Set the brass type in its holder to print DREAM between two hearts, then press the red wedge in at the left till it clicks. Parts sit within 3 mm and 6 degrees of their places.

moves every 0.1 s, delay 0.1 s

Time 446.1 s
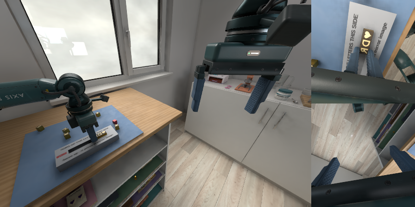C529 R532535299500600500400500505110e598494264 L434583322500600500569500428017e376529276

hold
hold
hold
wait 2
L500491500
L498483500500501500500
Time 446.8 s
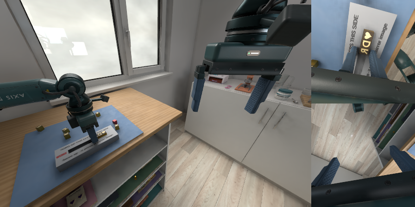C529 R532535299500600500400500505110e598494264 L434583322500600499569499428028e376528276

L484482504500505501500
L467486509500510500500
L452493513500515500500e486508480
L443501515500518500500e486511479
L440504516500519501500e488513482
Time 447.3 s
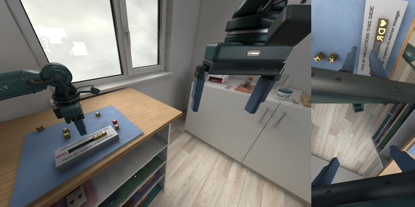C529 R532535299500600500400500505110e598494264 L415577327501600500553500415028e371531268

L439505516500519501500e491513486
L439505516500519501500e494509490
L440505516500519501500e496507493
L440505516500519501500e499503499
L440505516500519501500e501501503
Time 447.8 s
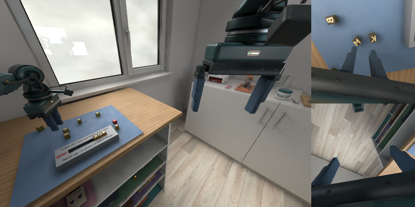C529 R532535299500600500400500505110e598494264 L386579334501600500523499403028e368536263

L444504515501518501500e503498508
L450504514501516501500e505497511
L463502511501512501500e505498511
L476502507500508501500e504499509
L489501504500505501500
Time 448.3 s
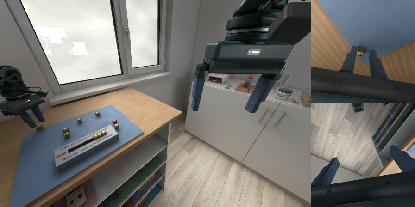C529 R532534299500600500400500505110e597494263 L360580340500600500496500400028e370534268

L497500502
hold
hold
L500506501
L499512501500501500500
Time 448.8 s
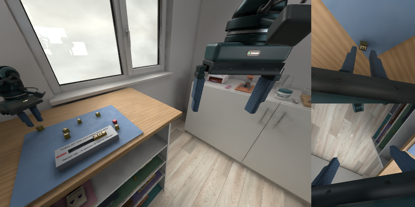C529 R532535299500600500400500505110e598494264 L358581341500600500493500400028e370535268

L499514500
L500512500
L500508500
L500505500
hold
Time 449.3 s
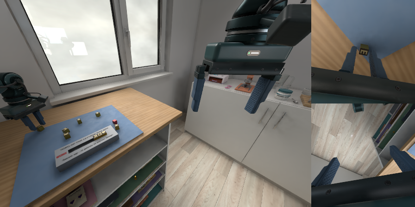C529 R532535299500600500400500505110e598494264 L358587341500600500492500400028e370537268

hold
L500500500500500500481
hold
hold
hold
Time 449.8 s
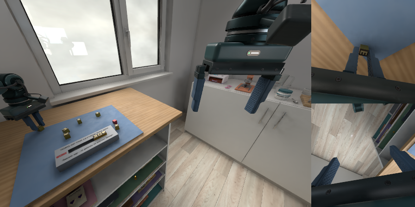C529 R532535299500600500400500505110e598494264 L358587341500600500492500400018e370537268

hold
hold
L500492500
L501484500
L505473499501499500500
L511467496501496501500
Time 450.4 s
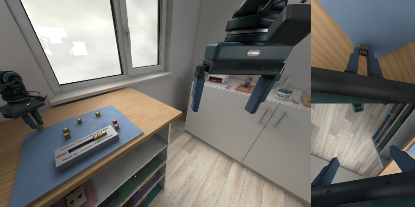C529 R532535299500600500400500505110e598494264 L358583341500600500492500400017e370535268

L527474491501491501500
L543488486502485502500
L551497484503483502500
L554501483503482501500
L555502483503482500500
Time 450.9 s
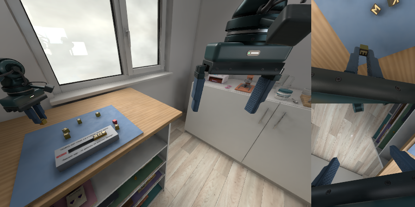C529 R532535299500600500400500505110e598494264 L381574335495600504518505402017e367536262

L555502483503482500500e500496498
L554503482503482501500
L555503483504481501500
L555503483504482500500
L555503483504482499500
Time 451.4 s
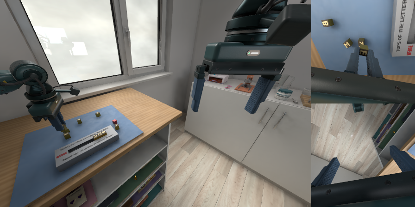C529 R532535299500600500400500505110e598494264 L407575327491599509547512412017e369533264

L550502484503484499500e512485518
L544502487503486500500e513483518
L532502490502490500500e512486515
L521501494502493499500
L510500497
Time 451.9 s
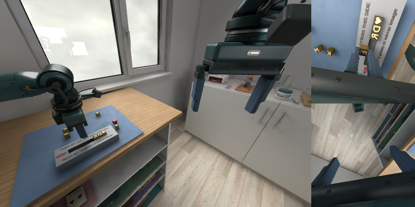C529 R532535299500600500400500505110e597494264 L429576320488599512567517427017e374526272

hold
hold
hold
L502506500
L503511500
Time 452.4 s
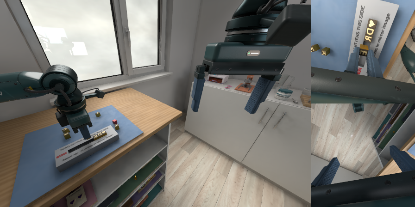C529 R532535299500600500400500505110e598494264 L431577320489599512568517429017e375526272

L503511499
L502508499
L502505498
L502502498499500500500
L501502498497500497500
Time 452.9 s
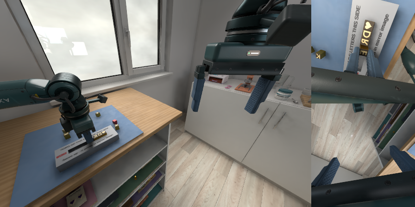C529 R533535299500600500400500505110e598494264 L432580319488598512568517429017e375527273

L501504499494500494500
L500506500491500492500
L500506502490500492500
L501505502494500494500
L501504502
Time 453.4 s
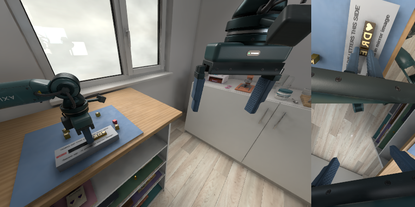C529 R532535299500600500400500505110e598494264 L432583320500600500569500428017e374530273

L501502501
hold
hold
L500501501500500500511
hold
hold
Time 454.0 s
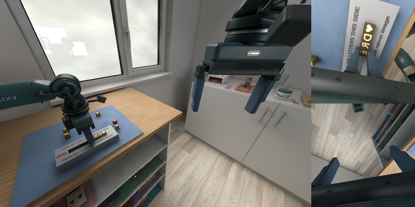C529 R532535299500600500400500505110e598494264 L432583320500600500569500428023e374530274

hold
hold
hold
L500492500
L501484501500503500493
L505482507500515500500
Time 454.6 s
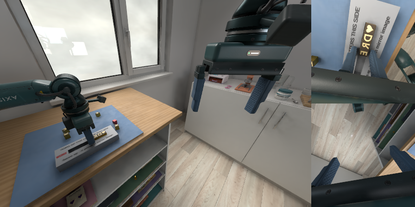C529 R532535299500600500400500505110e598494264 L432581320500600500569500428028e374529273

L509486514500529500500
L512495520499541500500e514492517
L514502523500549501500
L515505525500552500500
L516505525500552500500
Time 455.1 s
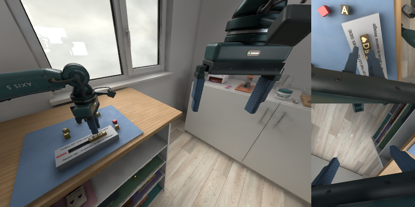C529 R532535299500600500400500505110e597494264 L438577330500600500509500400021e382527283

L515505525501552500500
L515505525501552500500e518500518
L514505523500549500500
L513505520500543500500
L510504515501532500500
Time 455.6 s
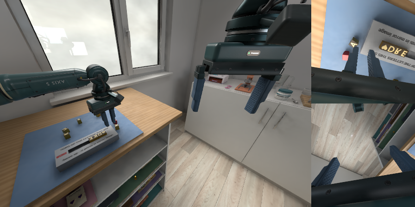C529 R532535299500600500400500505110e597494264 L445580343500600499425500433021e392528293

L506502510501521500500
L503500505500511500500
hold
hold
hold
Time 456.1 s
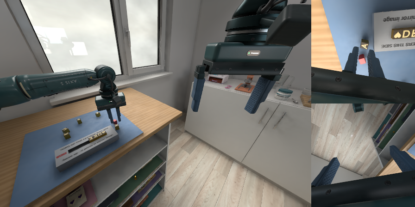C529 R532535299500600500400500505110e598494264 L448581347500600500410500456021e394529295

L499503500500499500500
L498506501500498500500
L498508501
L499507500
L500508500
L500509500
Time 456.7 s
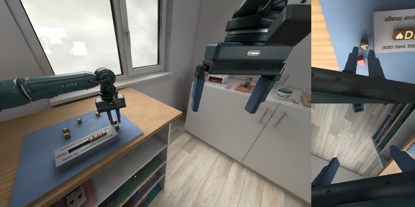C529 R532535299500600500400500505110e598494264 L447584347500600500411500455021e393531295

L500508500
L500506500
hold
L500502500
hold
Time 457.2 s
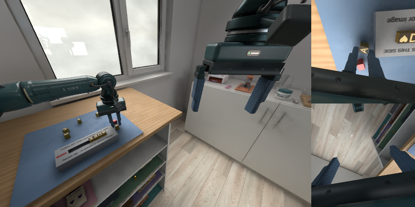C529 R532535299500600500400500505110e598494264 L447587347500600500411500455021e393532296

hold
hold
L500500500500500500488
hold
hold
hold
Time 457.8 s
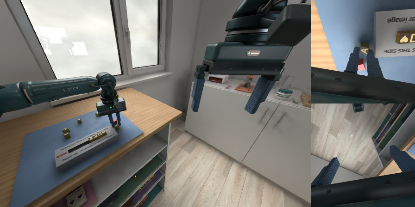C529 R532535299500600500400500505110e598494264 L447587347500600500411500455017e393532296

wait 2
L500493500
L500484500500499500500
L499472498501496500500
L496466494501490501500e498483493
L490474485502475501500e490485487
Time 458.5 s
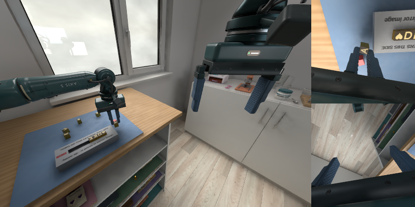C529 R532535299500600500400500505110e598494264 L447579346500600501413500451017e393527294

L485489477503461502500e482491481
L481499473504454501500e479497479
L481501473504453501500e479499478
L482502473504453500500e480500478
L482502473505452500500e480501477
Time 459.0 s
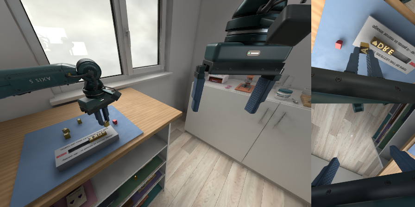C529 R533535299500600500400500505110e598494264 L438574333495600506470504405017e382525283

L481502473506452499500e482503477
L482502474506454499500e482505477
L484502476506458498500e484506478
L486501479506463498500
L489500484505472499500
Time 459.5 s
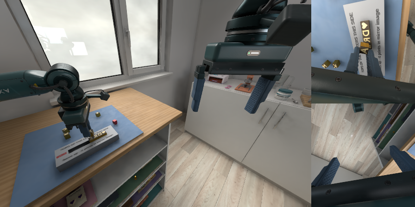C529 R532535299500600500400500505110e598494264 L429576320490599511550514415017e373528270

L493500490503482499500
L497500496501491499500
L499500499500497500500
hold
hold
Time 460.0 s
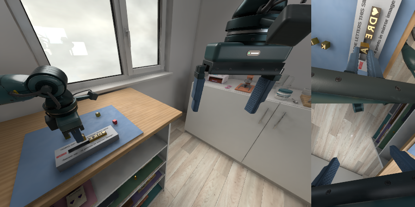C529 R532535299500600500400500505110e598494264 L427576316488599512569517429017e371529268

L502506500
L504512499
L503512499
L502508499
L501504499
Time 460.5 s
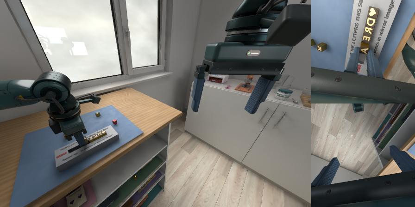C529 R532535299500600500400500505110e598494264 L428580315488599512568517429017e372530269

L502502498
L501503498497501497500
L501504499494501494500
L501506500491500492500
L501506502490500491500
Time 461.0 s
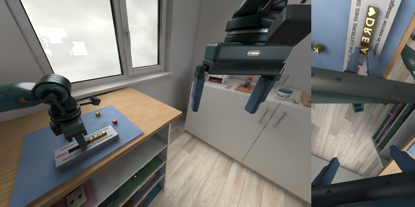C529 R533535299500600500400500505110e598494264 L428581316493599508569510428017e371532268

L501505502
L501504501498500498500
L501502501
hold
hold
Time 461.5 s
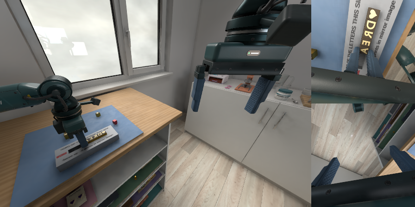C529 R532535299500600500400500505110e598494264 L428583316500600500569500428017e371532269

L500501501500500500511
hold
hold
L500500500
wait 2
L500493500
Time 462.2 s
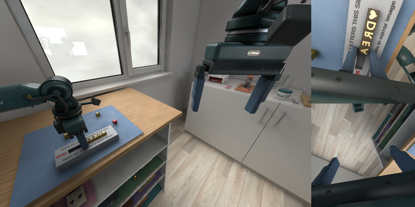C529 R532535299500600500400500505110e598494264 L428584316500600500569500428028e371532269

L499486501500501500500
L491482505500508500500
L480484511500517500500e498497494
L467493520500528500500
L458502526500537500500
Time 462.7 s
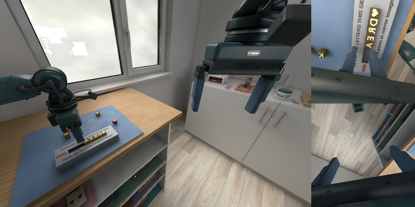C529 R532535299500600500400500505110e598494264 L422577320500600500555500417028e370532267

L453507528500541501500
L453507528500541501500
L458507525500538501500
L464506522500533501500
L473504517501524500500
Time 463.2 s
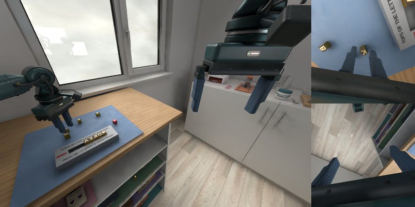C529 R532535299500600500400500505110e598494264 L399580334500600500487500401028e369536266

L483503511501515500500e502496503
L492501505500508501500e501496500
hold
L500500500
hold
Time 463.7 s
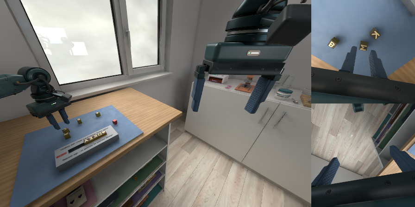C529 R532535299500600500400500505110e598494264 L392581338500600500468500405028e370535267

L500501500
L500506500
L499512500
L499514500
L500512500
L500508501
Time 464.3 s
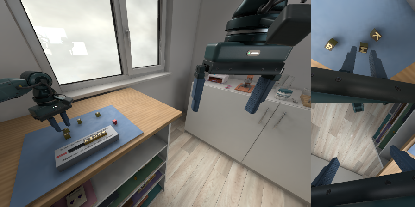C529 R532535299500600500400500505110e598494264 L392585337500600500468500405028e369536267

L500504500
L500502500
hold
hold
L500500500500500500481
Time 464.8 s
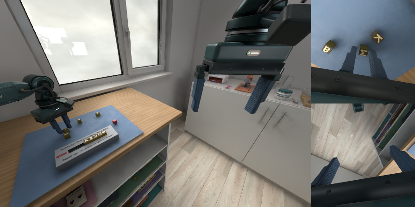C529 R532535299500600500400500505110e598494264 L392587338500600500468500405028e369537267

hold
hold
hold
hold
hold
L500492500
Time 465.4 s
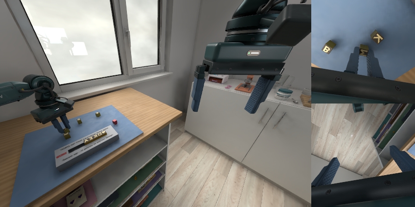C529 R532535299500600500400500505110e598494264 L392587338500600500468500405017e369537267

L501483499500499500500
L504472497501496500500
L510466493501490501500
L525476482503477502500
L539491472505464503500
